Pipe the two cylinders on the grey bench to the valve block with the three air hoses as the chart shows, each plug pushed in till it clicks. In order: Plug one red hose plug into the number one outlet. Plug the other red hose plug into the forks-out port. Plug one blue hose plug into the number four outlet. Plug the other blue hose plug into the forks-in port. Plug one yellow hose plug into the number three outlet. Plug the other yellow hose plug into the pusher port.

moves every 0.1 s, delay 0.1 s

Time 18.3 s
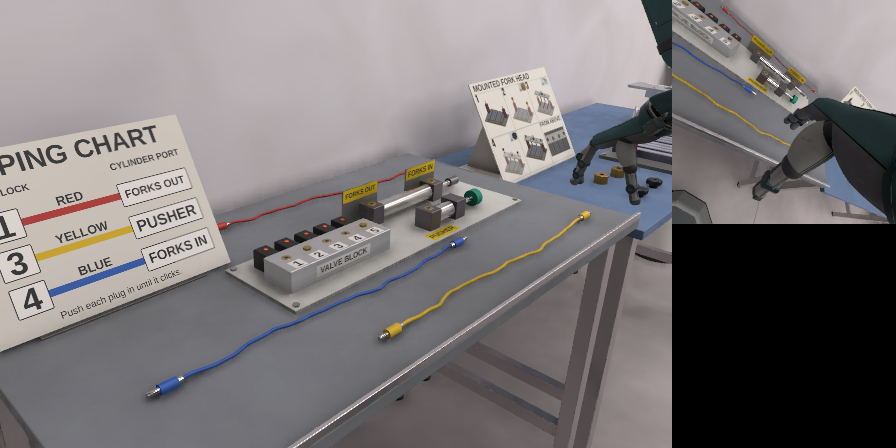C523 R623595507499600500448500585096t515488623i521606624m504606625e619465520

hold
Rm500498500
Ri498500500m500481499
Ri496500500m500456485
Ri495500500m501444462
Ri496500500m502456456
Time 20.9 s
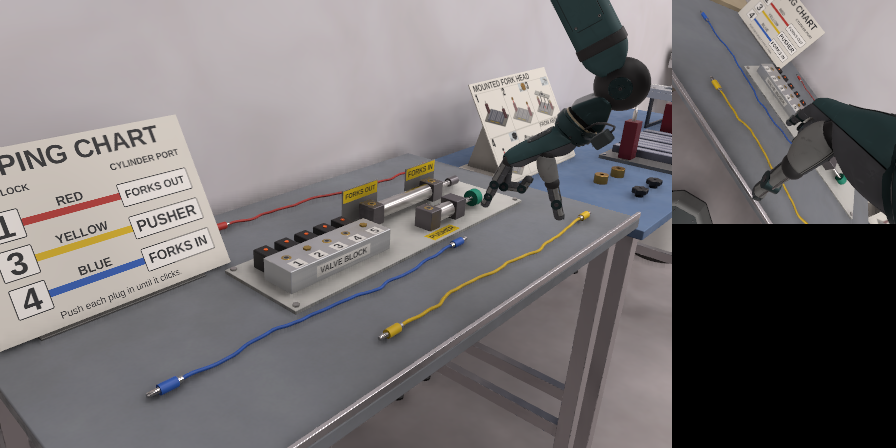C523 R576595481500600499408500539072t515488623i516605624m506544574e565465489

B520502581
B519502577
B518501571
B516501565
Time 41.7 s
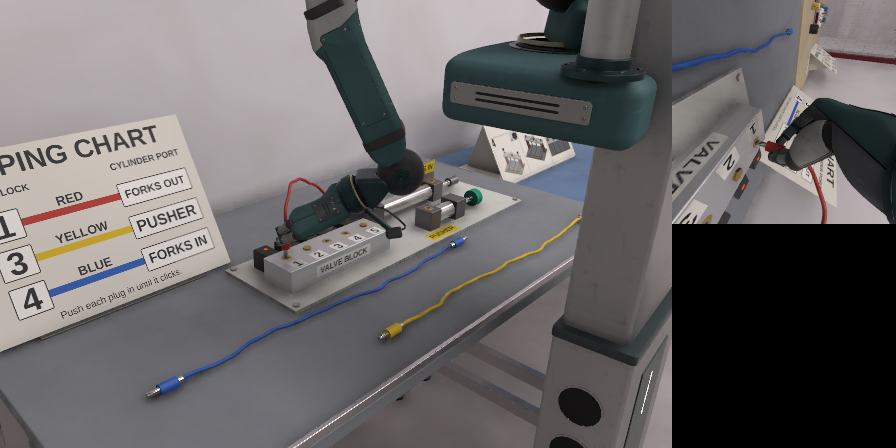C523 R483616495447561559425499434004t516533625i516557625m507545562e499498488

hold
R500500500
hold
hold
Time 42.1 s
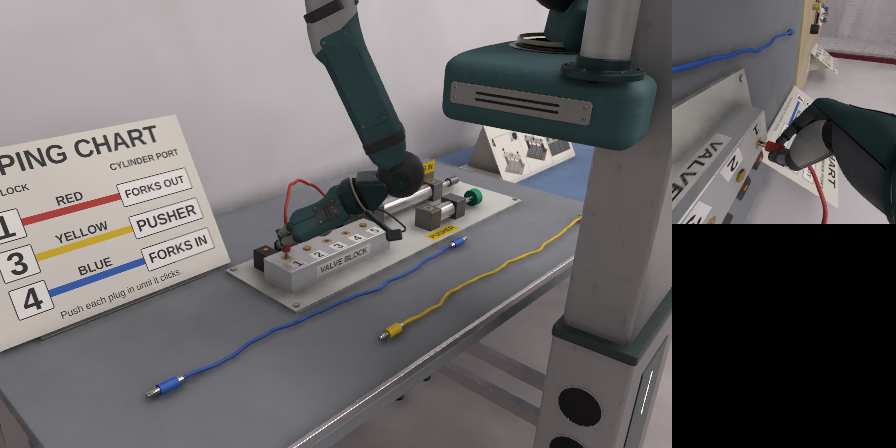C523 R483616495447561559425499434004t516533625i516557625m507545562e499498488

hold
hold
hold
hold
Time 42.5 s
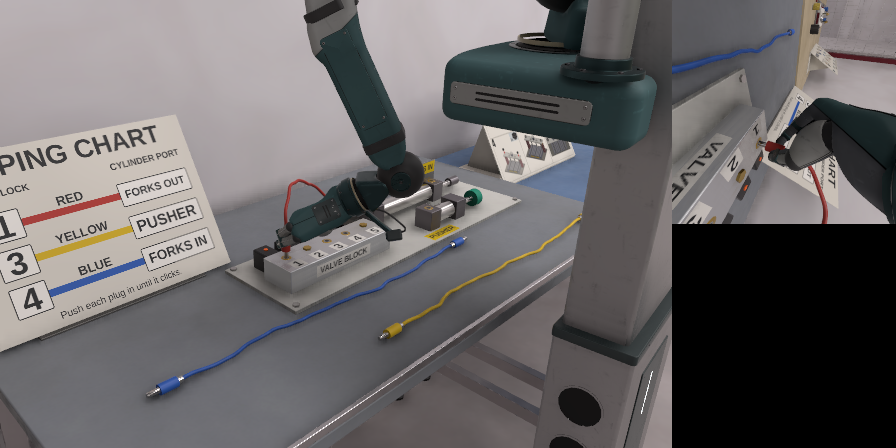C523 R483616495448561559425499434004t516533625i516557625m507545562e499498488

hold
hold
hold
hold
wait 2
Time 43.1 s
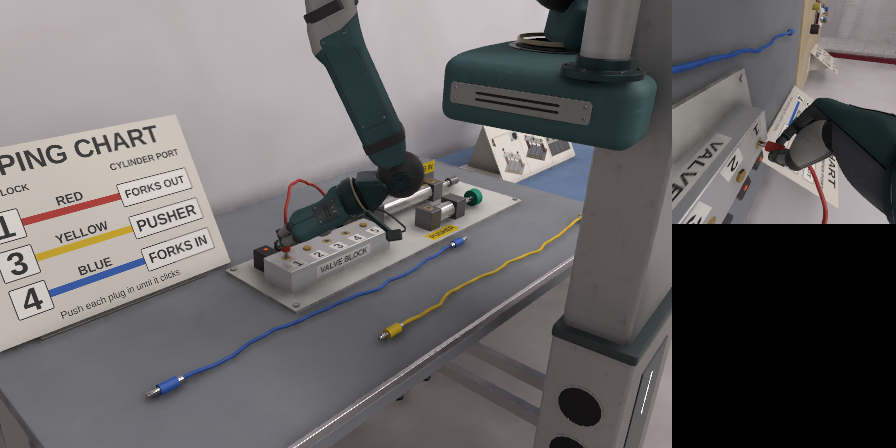C523 R483616495448561559425499434004t516533625i516557625m507545562e499498488

hold
hold
hold
hold
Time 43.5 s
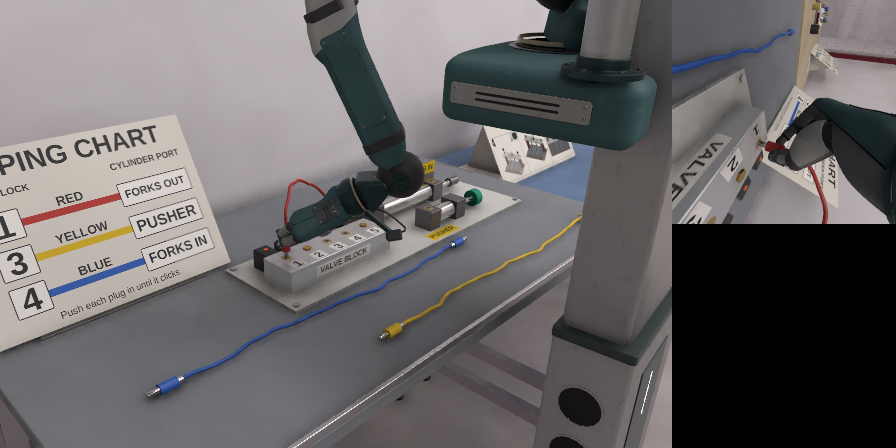C523 R483616495448561559425499434004t516533625i516557625m507545562e499498488

hold
hold
hold
hold
hold
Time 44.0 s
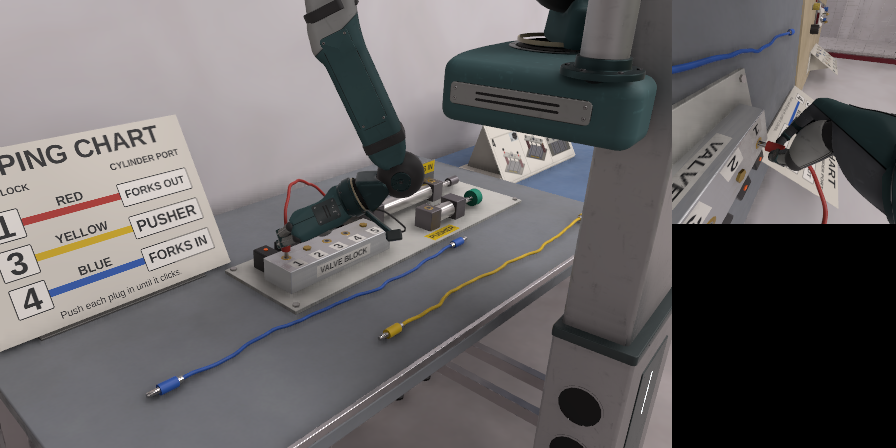C523 R483616495448561559425499434004t516533625i516557625m507545562e499498488

hold
R500501500
R501503500t502520493i503485494
R501504500i503484494
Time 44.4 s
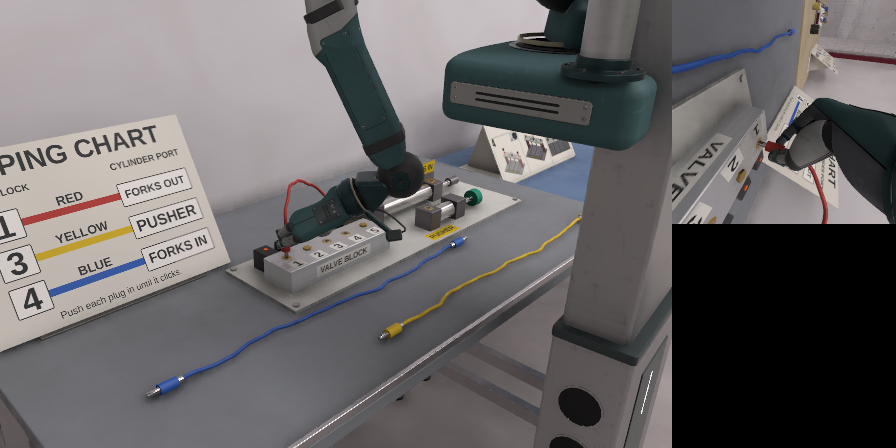C523 R483617495447561559425499434003t516533625i516558625m507545562e499498488

R500504500t502522492i503482493
R500504500t503525490i504478490
R501505500t504528488i505474488
R501506501500500499500t505532486i506470485
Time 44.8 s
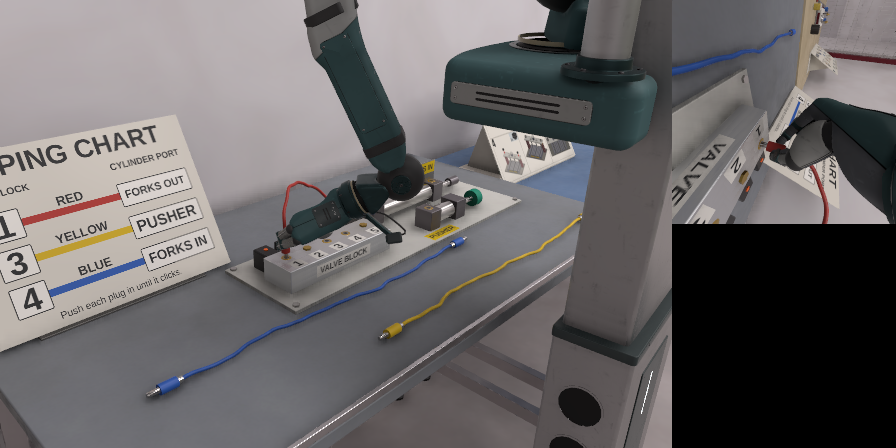C523 R483617495447561559425499434002t514534624i516558625m507545562e499500488

R502507501t506535483i507467482
R502506501t506538480i508464479
R502506501
R502507502
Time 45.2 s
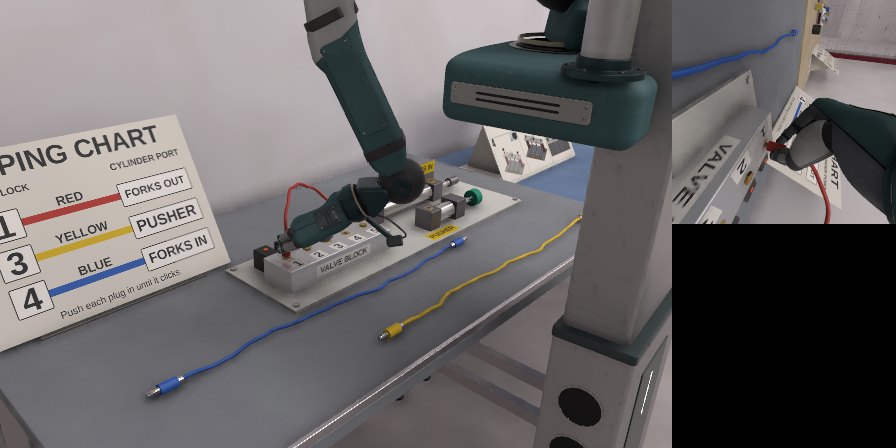C523 R483619495447561559425499434001t515535624i516558625m507545562e499501488

R502508502t507536481i508464479
R502509502500501499500
R503510502
Rt507536481
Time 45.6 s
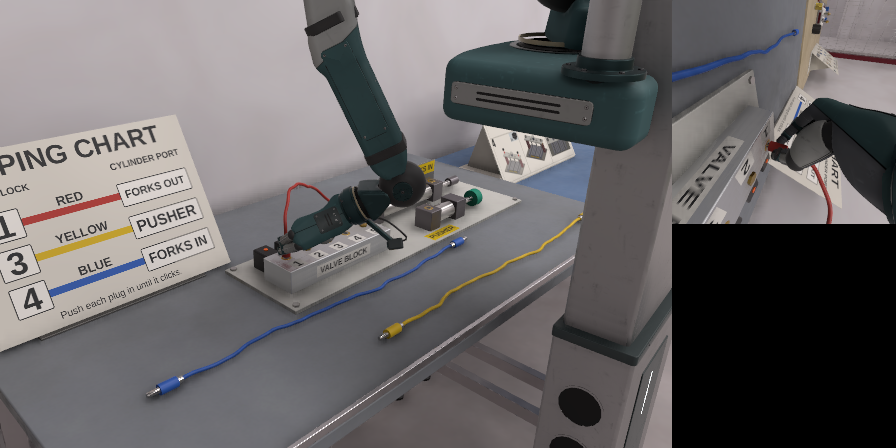C523 R484621495447561559424498434001t514536624i516559625m507545562e499503488

hold
hold
hold
R501503502
R500502501
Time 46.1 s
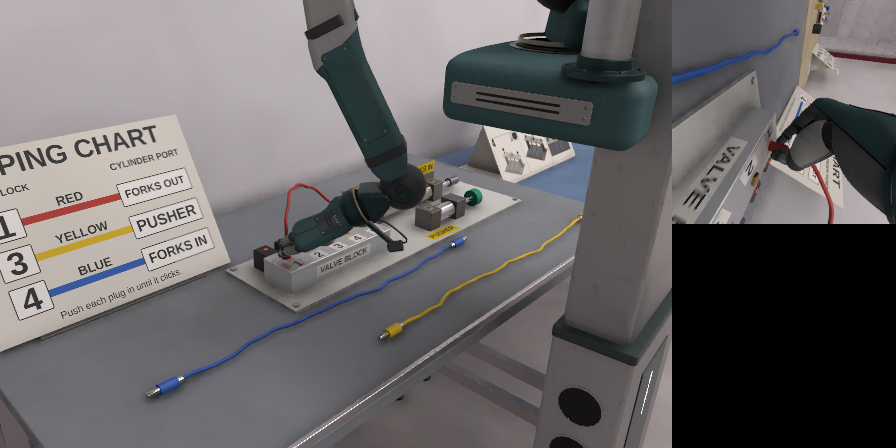C523 R484620495447561559424499435001t513536624i516559625m507545562e499503488

R500501501500500499500
R499500500
R499498500
R498498500
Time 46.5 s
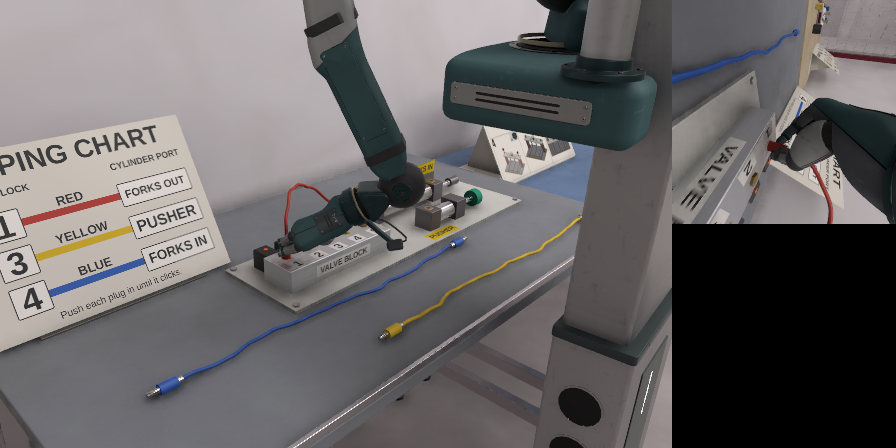C523 R484620495448561559425499434001t515535624i516558625m507545562e499502488

R498498500
R499498500
R499498500501500500500
hold
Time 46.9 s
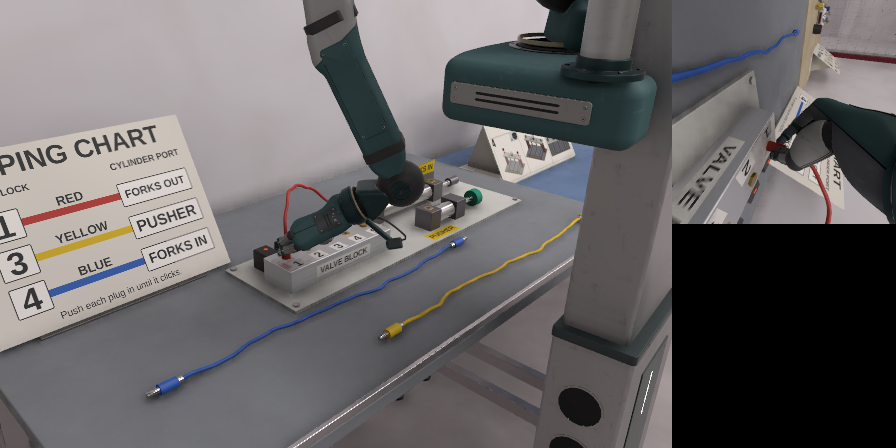C523 R483620495448561559425500434001t515535624i516558625m507545562e499502488

hold
R500500500500500500500
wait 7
Rt504535482i507465480
R500500500t501518493i503482493
Rt500499500i500501500
Rt500498500i499502500
Rt501496500i500504500
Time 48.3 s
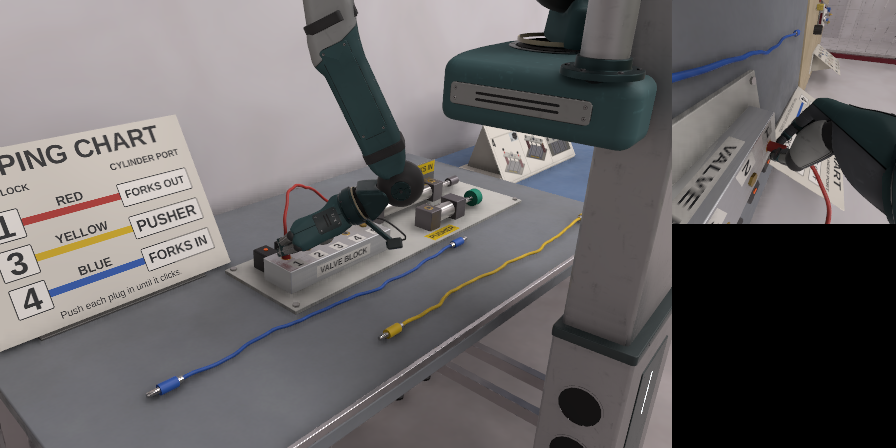C523 R483620495448561559425500434005t514533624i516560626m507545562e499502488

Rt501493500i500507500m500499503
Rt501493500i500508500m500499504
Rt500496500i499504500m500497506
Rt500499500m500500507
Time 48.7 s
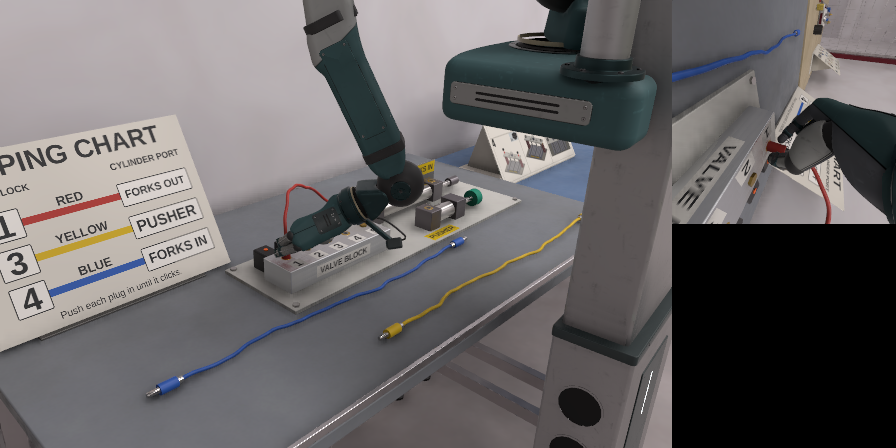C523 R483620495448561559425500434014t515526624i515568626m507543566e499502488

Rt500501500m500501505
Ri500499500m500500504
Rm500500502
Rm500500502
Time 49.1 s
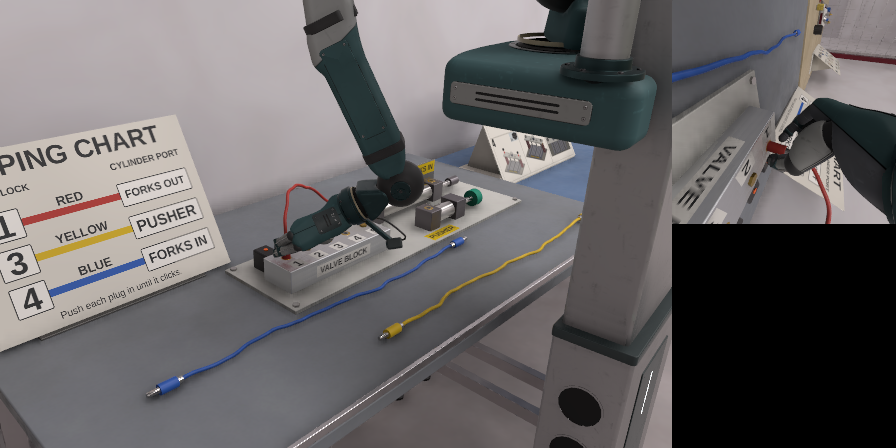C523 R483620495448561559425500434013t515527624i515567626m507543572e499502488

Rm500501502
R503496496500499500500
R508491490500497500500
R516483488
R524476491499498500500
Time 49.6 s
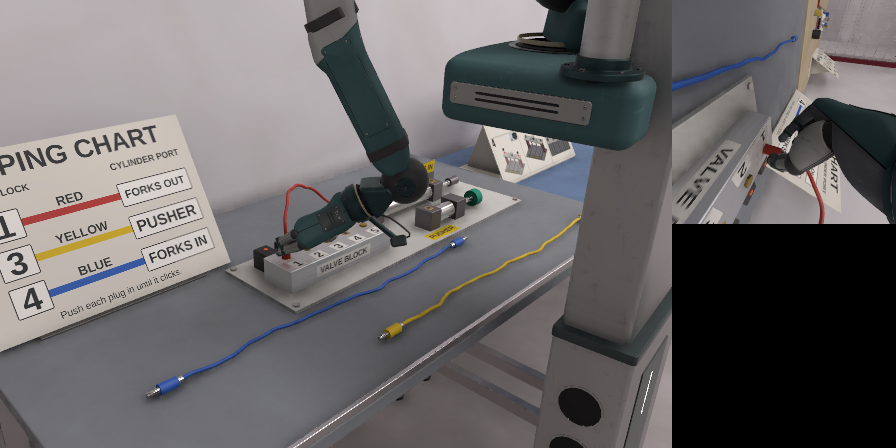C523 R487617492446562558427500432013t515527624i515567626m507544574e499500485

R530478506498504499500
R532487526498511499500
R531494540497516498500
R528496545497518498500
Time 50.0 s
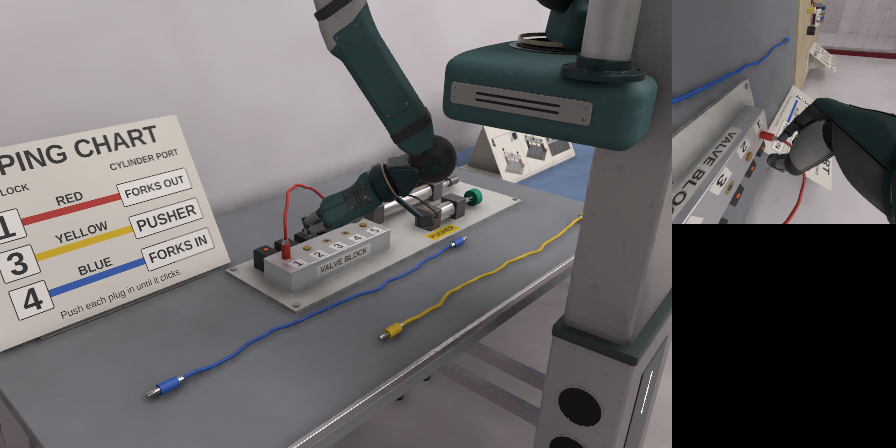C523 R501610502457565562417499444013t515527624i515567626m507544574e500497494

R526495546497519498500
R524495546497520499500
R521494546497519499500
R519494547497519499500
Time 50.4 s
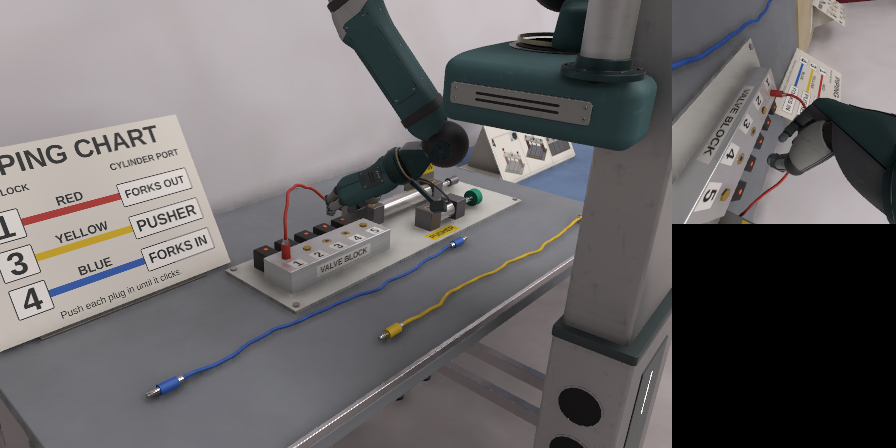C523 R510608521476569568405498468013t515527624i515567626m507544574e506494514

R518494548497519499500
R517494550497519499500
R517494552497519499500
R516494553496519500500
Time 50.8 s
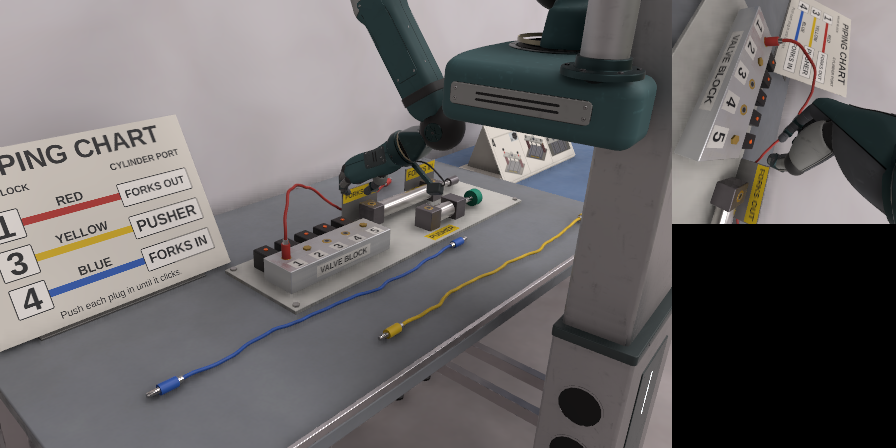C523 R517606538493572569400499492013t515527624i515567626m507544574e518486531

R515495555496518500500
R514496556497517500500
R514497556497516500500
R513498556496515500500
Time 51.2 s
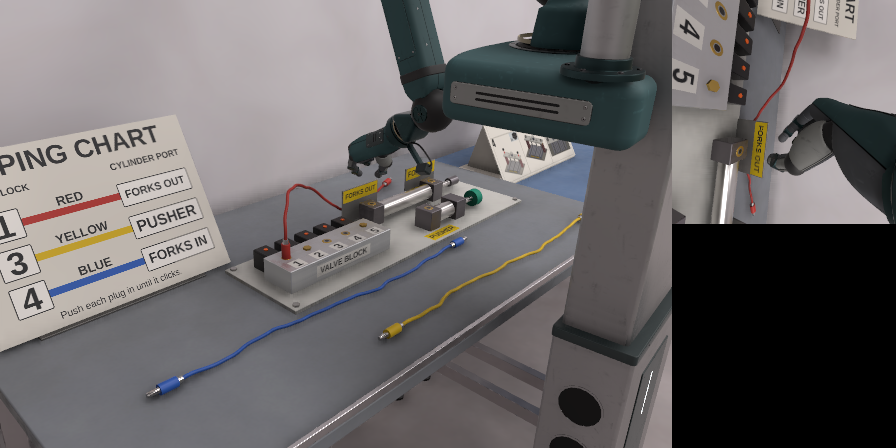C523 R524605564511576564402499519013t515527624i515567626m507544574e532477542

R512500556496514500500
R512502556496513501500
R511504556497512501500
R511507556497512501500
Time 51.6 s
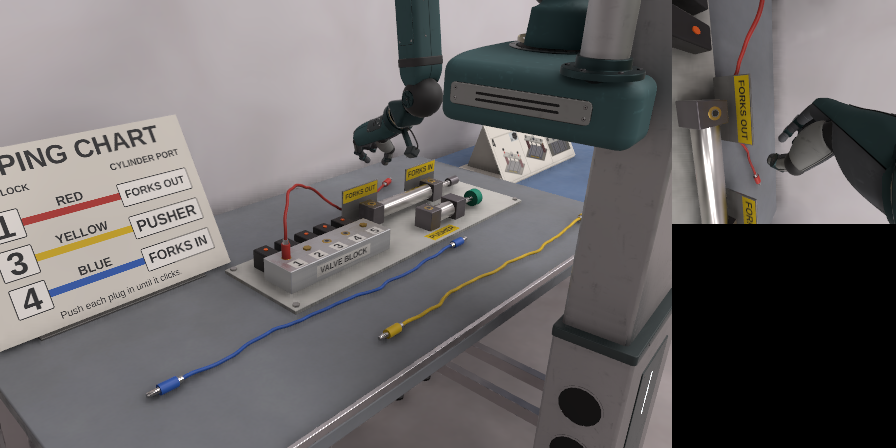C523 R528606583520579558406499535013t515527624i515567626m507544574e543474549

R511511555496511501500
R511514554496510501500
R510517550497509501500
R510519546497508501500
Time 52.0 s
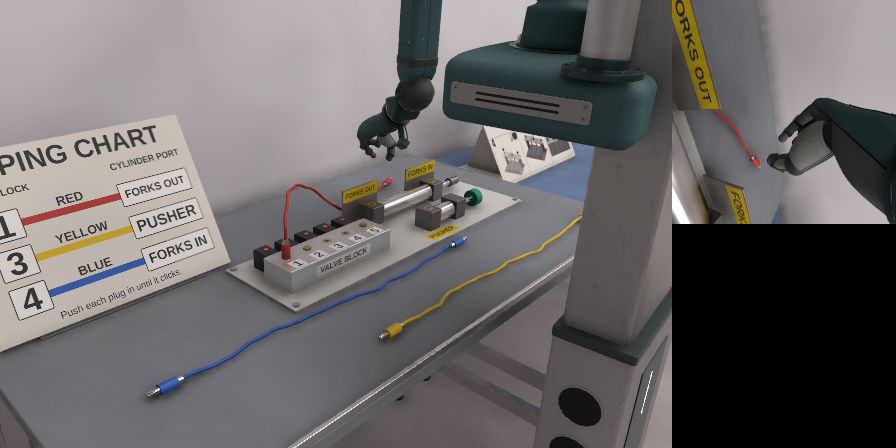C523 R533613608528583549413500549013t515527624i515567626m507544574e551479555

R509520540498507501500
R508519533498506501500
R506517525498505501500
R505514518499503501500
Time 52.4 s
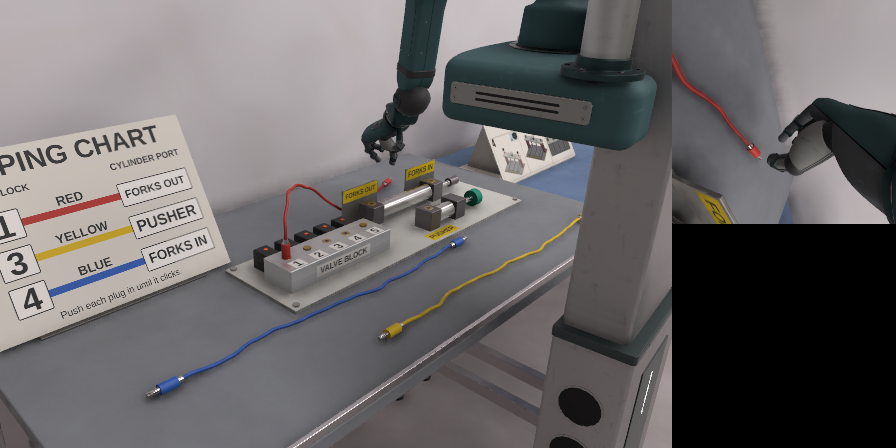C523 R536620620530585544417501556013t515527624i515567626m507544574e555489559

R503509511500502500500
R501504505
hold
R500500499500500500500
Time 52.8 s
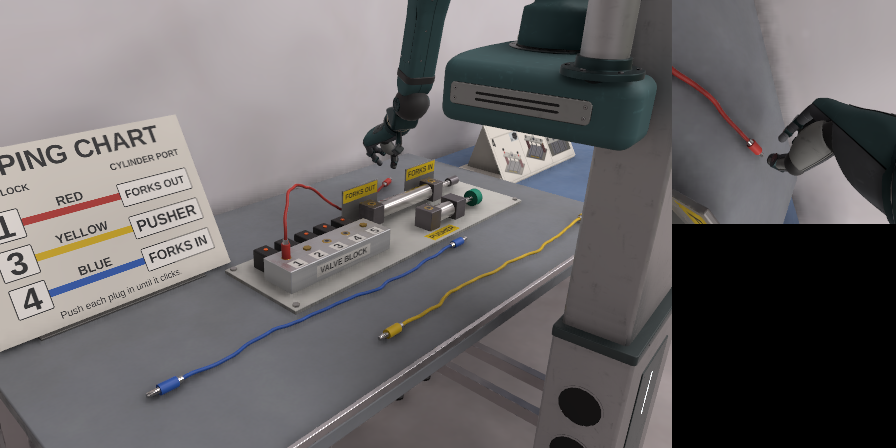C523 R536622622531585543418500557013t515527624i515567626m507544574e555492560

hold
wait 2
R500506501502499499500
R501513502503498498500
R501519502503497498500
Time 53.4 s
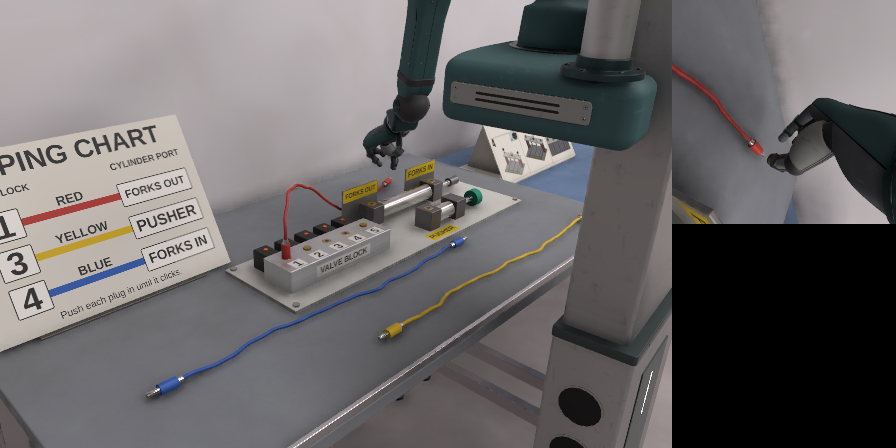C523 R537624623531583546417500556013t515527624i515567626m507544574e555495560

R501520502503497498500
R500520501503498498500
R500518501
R500514500
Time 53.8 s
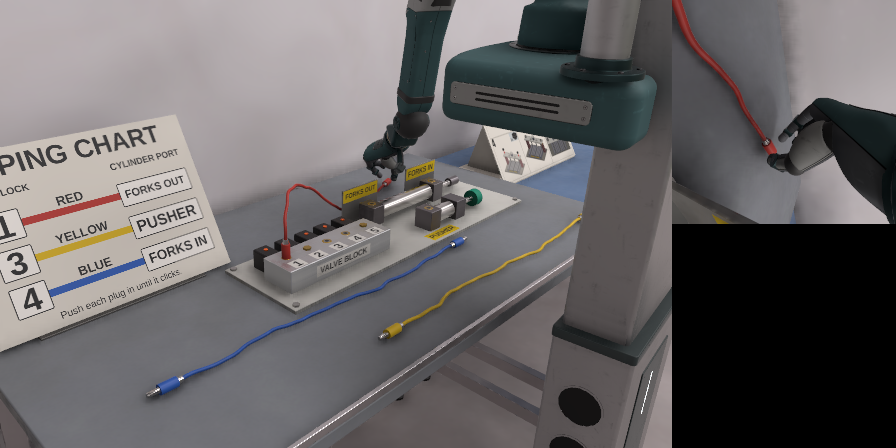C523 R537632624531581549415500553013t515527624i515567626m507544574e555503561

R500510500
hold
R500502499
hold
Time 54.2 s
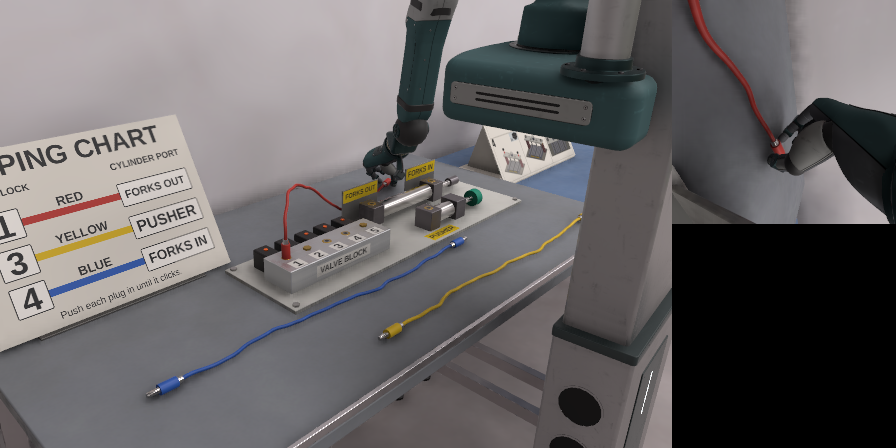C523 R537635624531581550415500553013t515527624i515566626m507544574e555506561

hold
Rt501504500i501494500
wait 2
Rt500504500i501492499
hold
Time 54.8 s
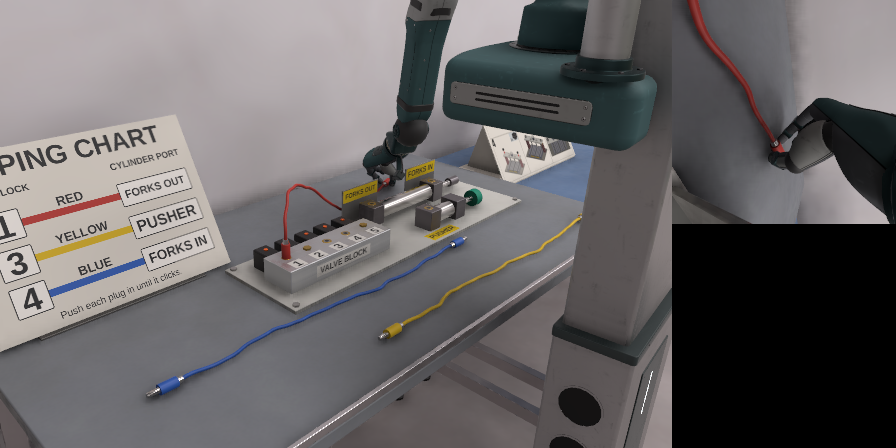C523 R537634624531581550415500553007t515531624i515563626m507544574e555505561

Rt500504500i501493499
Rt500500499i500497499
Rt501506498i502492497m500500499
Rt501511496i502487495m500500497
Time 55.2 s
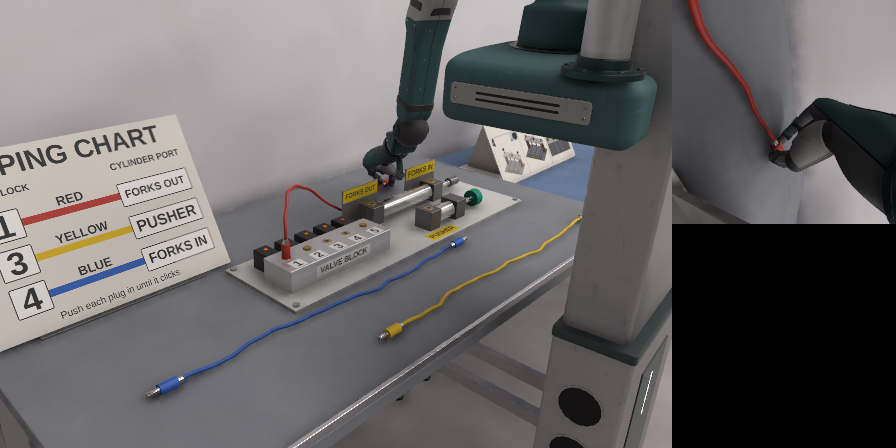C523 R537634624531581550415500553005t515532624i515560626m507544574e555506561

Rt502514496i503484495
Rt501514496m500500497
Rm500500497
Rm500500497
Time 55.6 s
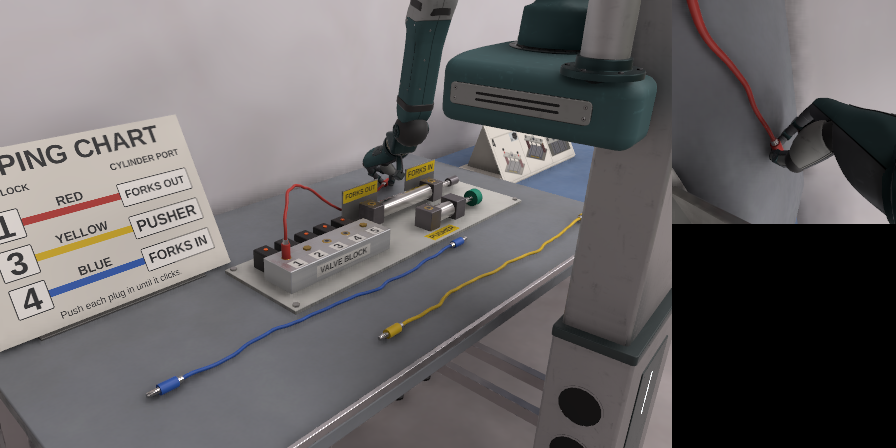C523 R537634624531581550415500553003t515534624i516559626m507544570e555505561

Rm500500497
Rm500500497
R501498498499500500500t502521492i504478490m500500497
R501491495499502502500t503527488i505472486m500500497
R501483494499505505500t503525490i505474488m500500497
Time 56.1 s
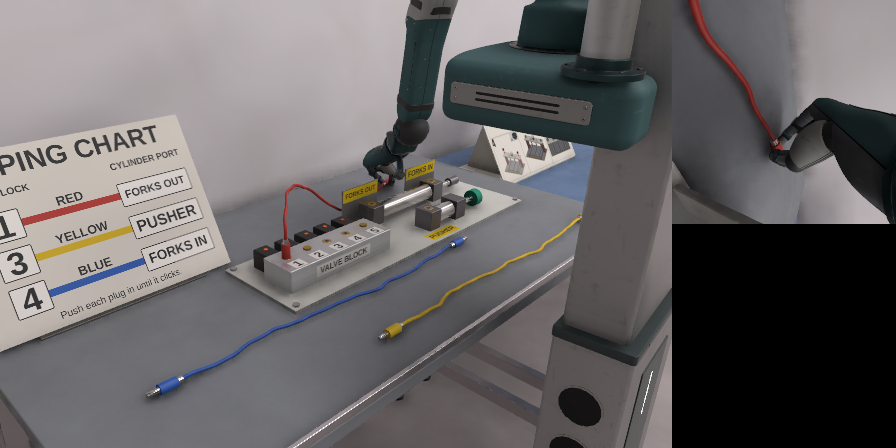C523 R537633623531582549416499554003t515534624i516558625m507544566e555504561

R501479492498508509500t502519494i503481493m500500497
R502478491497511512500t501513496i502487495m500501498
R502478490496512514500
R501479489496513515500
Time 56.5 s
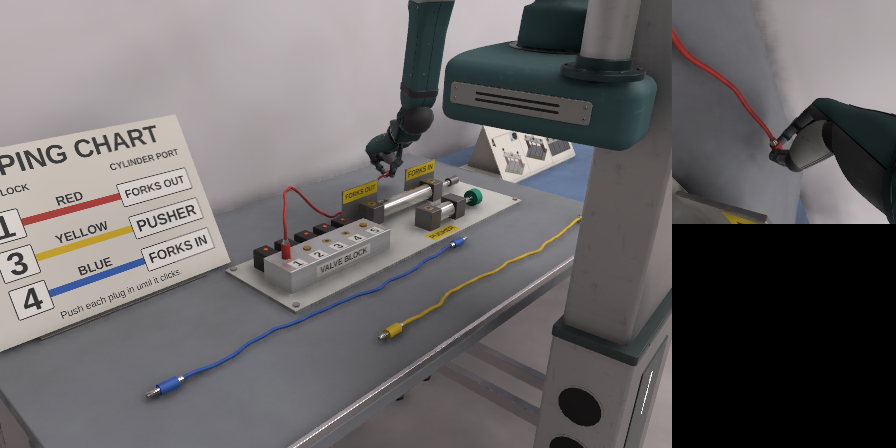C523 R537625619524588542425489565003t515534624i516559625m507545563e556494560

R501479488497513515500
R502480487497512515500
R502481485497512515500t502515495i503484494
R501482484496512515500t502518494i503481493
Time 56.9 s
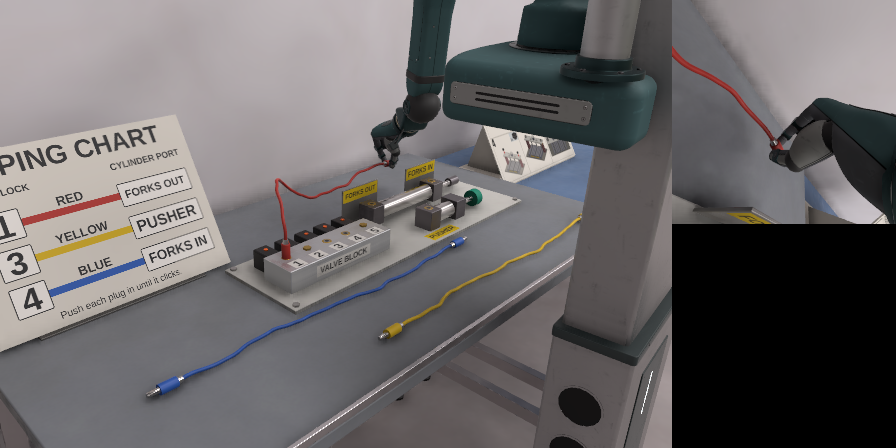C523 R537616612509594534444477580003t515534624i516559625m507545563e557486559

R501483483496512515500t502515495i503484494
R500484482496512515500t502518494i504481493
R500485481496511515500t502515495i503484494
R500486480496511516500t501515495
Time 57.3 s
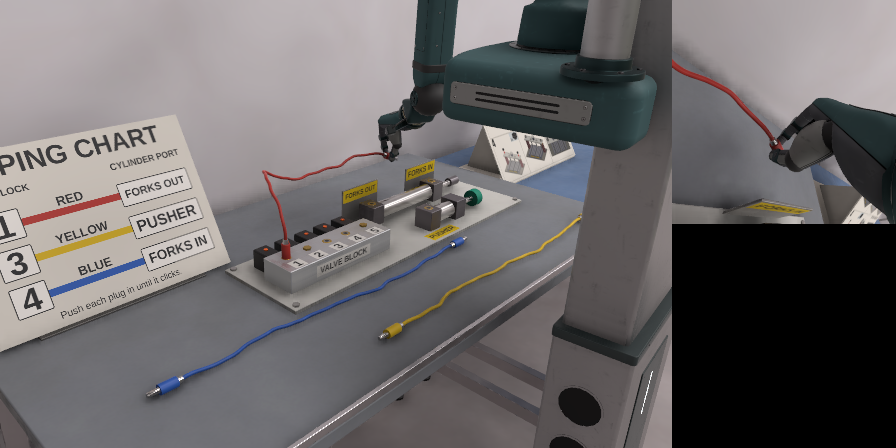C523 R537610605496596528461472588003t516534624i518559626m507545563e557479557

R500487480497511516500t501513496i500486495
R500488479496511516500t502516494i502483493
R499489478496511516500t503519493i503480492
R499490477496510516500t502513496i502486495
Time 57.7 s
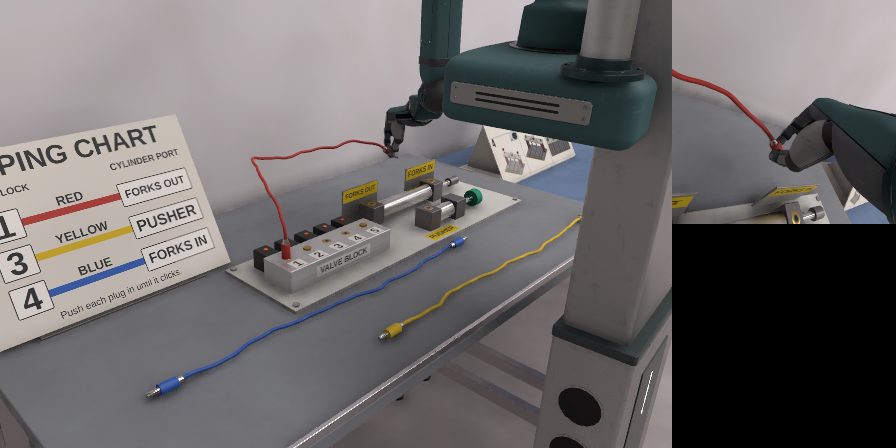C523 R536604595476594525485471594003t516534624i517559626m507545563e557476556

R498492476496510516500t502515495i502484494
R498493476496510516500t502513496i501486495
R498494475496510517500
R498496475495509517500t502515495i501484494
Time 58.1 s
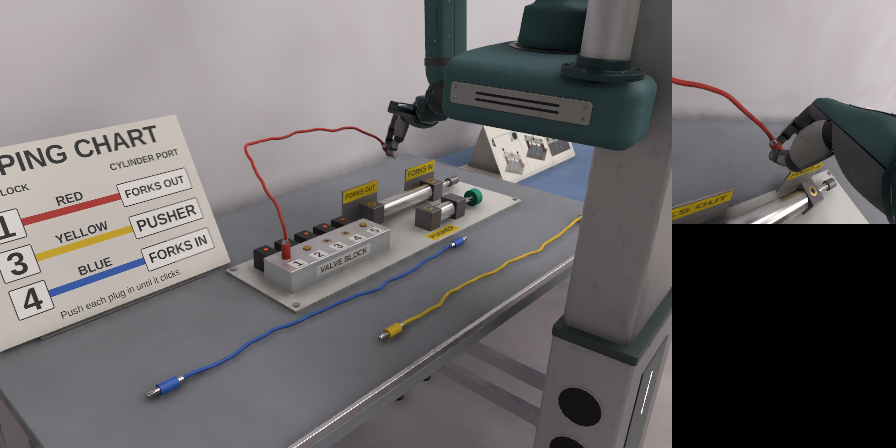C523 R535601585458587525505475597004t516534624i517559626m507545563e555475555

R497497474495509517500
R496499474495508517500t502513496i502486495
R496501473495508517500
R495503474494508517500t501513496
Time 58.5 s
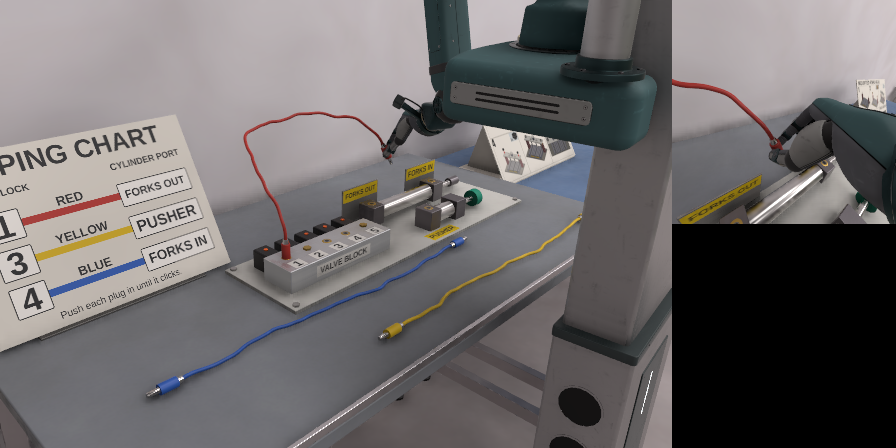C523 R533600576443578524520484597004t516533624i516559626m507545563e552479555

R494506474494507518500
R493509476494506517500
R493512479495506516500
R493514484495505514500
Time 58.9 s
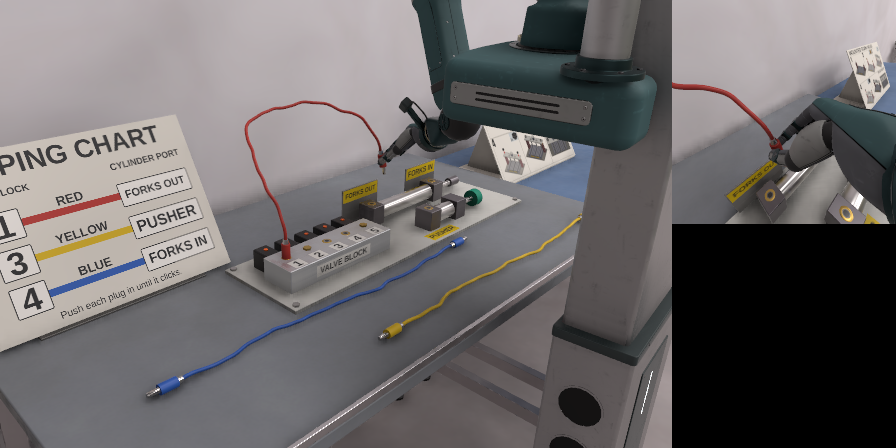C523 R530603565426563525532501595004t516533624i516559626m507545563e546489555

R493516489495504512500
R493517493497502508500
R494517497
R496513500499500501500
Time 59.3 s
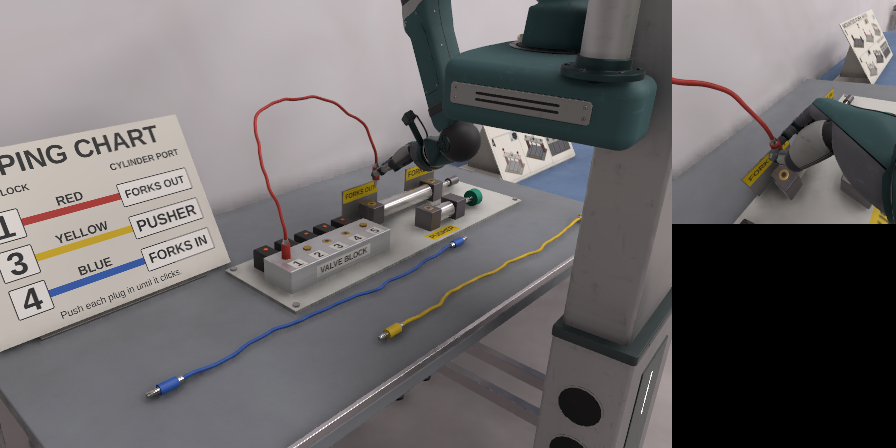C523 R527609563421556524534507594004t516533624i516559626m507545563e542500555

hold
R500501500500500500500
hold
hold
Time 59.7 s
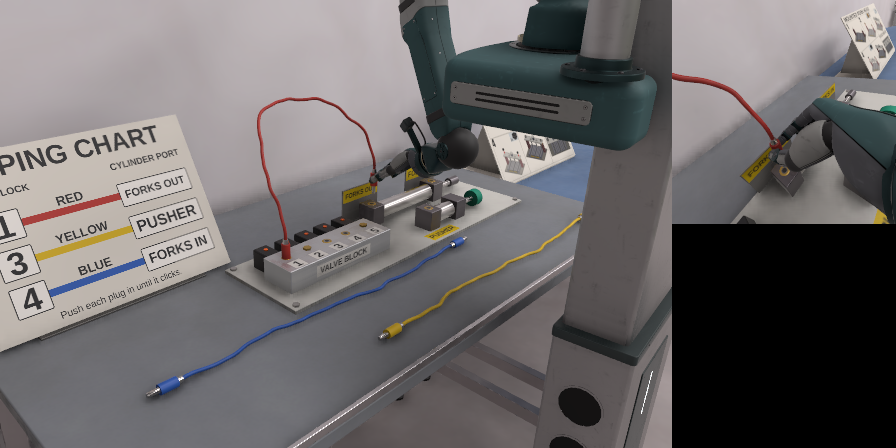C523 R527611563421556524534508594004t516533624i516559626m507545563e542501555

hold
hold
hold
hold
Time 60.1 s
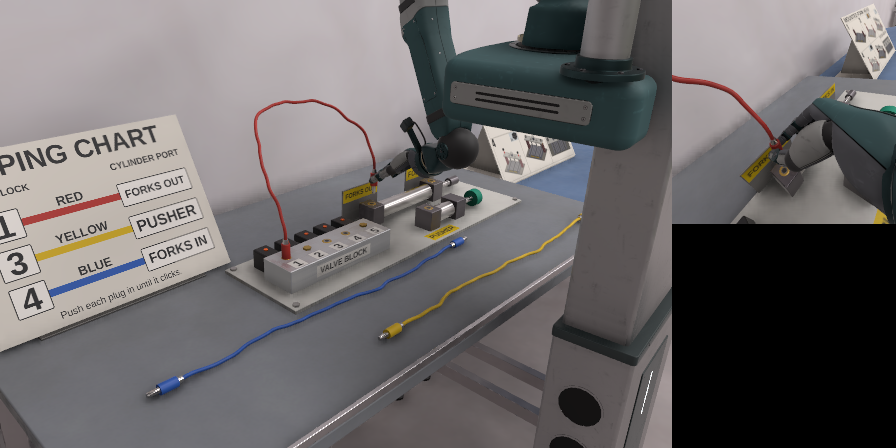C523 R527611563421556524534508594004t516533624i516559626m507545563e542501555

hold
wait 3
R499504498501499500500
R498508496502498500500
R497511495503498500500
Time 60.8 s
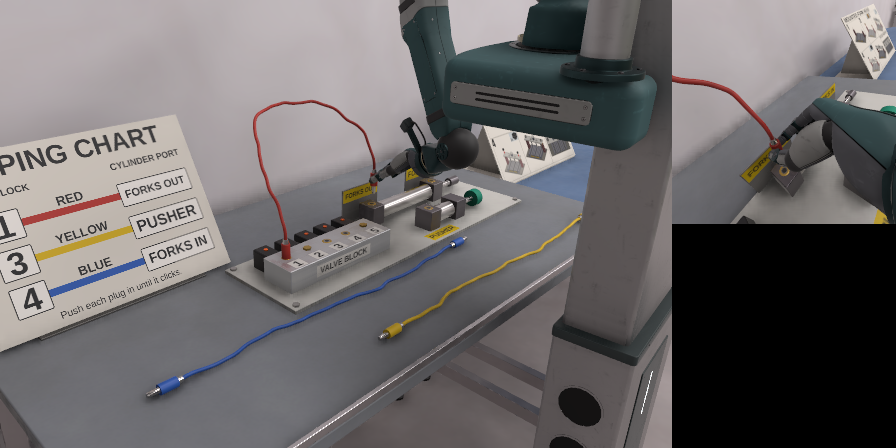C523 R526612563421556524533507594004t516533624i516559626m507545563e542503554

R498511495
R499510497502499500500
R500509499
hold
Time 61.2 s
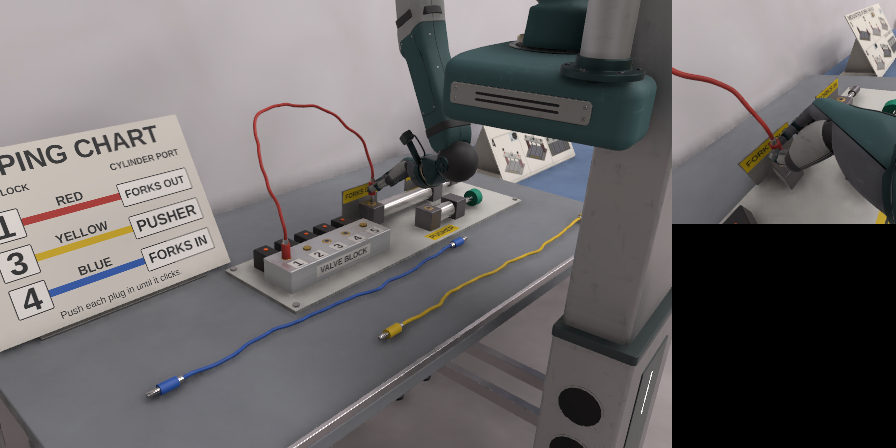C523 R526616561420555524531504595004t516533624i516559626m507545563e541509554

R500502500
hold
hold
hold
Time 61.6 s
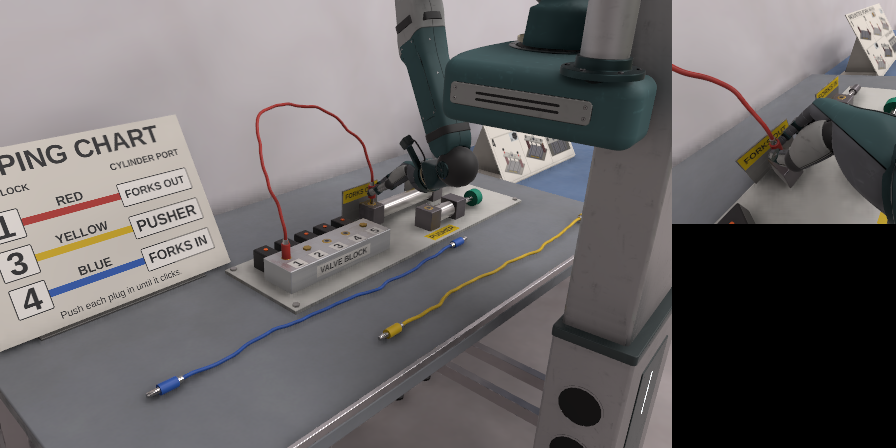C523 R526617561420555524531504595004t516533624i516559626m507545563e541510554

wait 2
R500501500t501517494i503483493
R500503500i503482493
R500504499t501518494
R500504499t501520493i503480492
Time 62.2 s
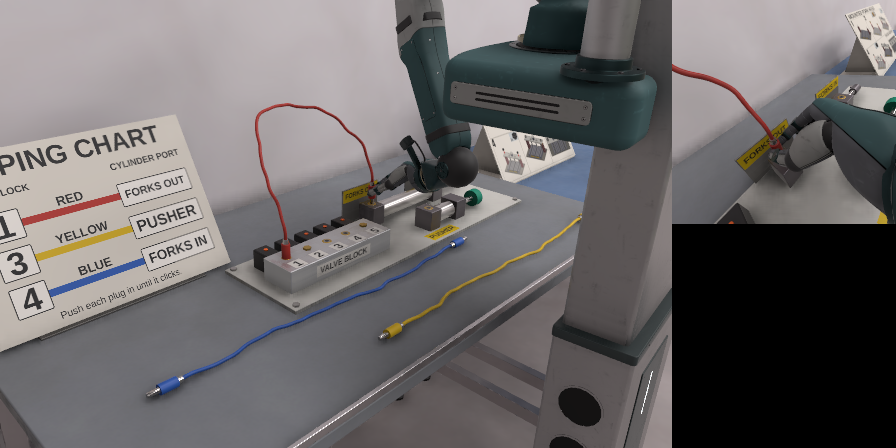C523 R526618561420555524531504595003t516534624i516558625m507545563e541511554

R501505500t501524491i504476490
R501506500t502527488i505473487
R500506499499500500500t502530486i506469484
R499505499t503533484i507466481
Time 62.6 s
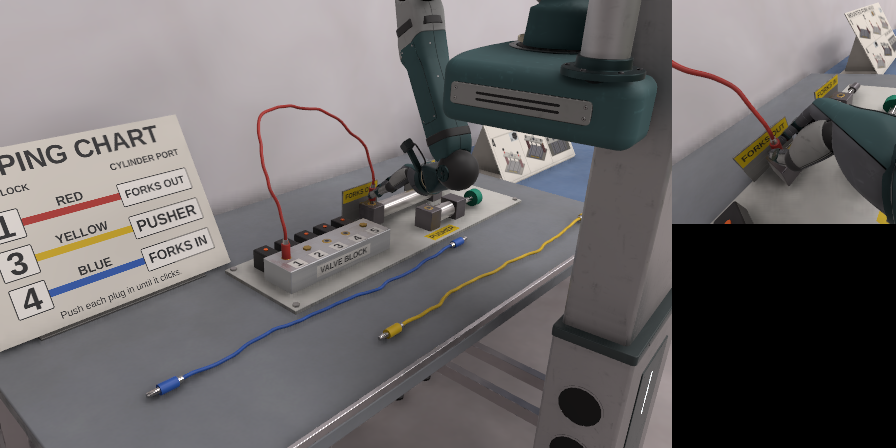C523 R526619561420555524531504595002t516534624i516558626m507545563e541512554

R500506499t503536481i507463478
R500507498t503536482
R500507498i507463478
R500508498t503535482
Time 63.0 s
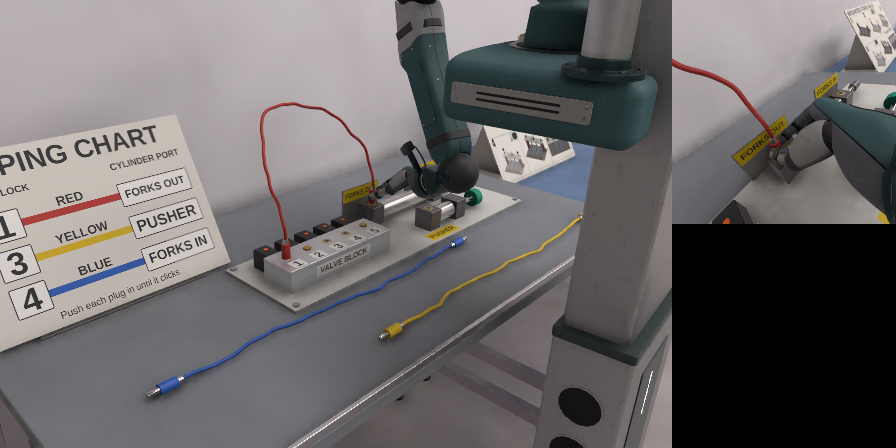C523 R526620561420554524531504595002t517535624i517558626m507545563e541513554

R499509498
R499510498
hold
hold
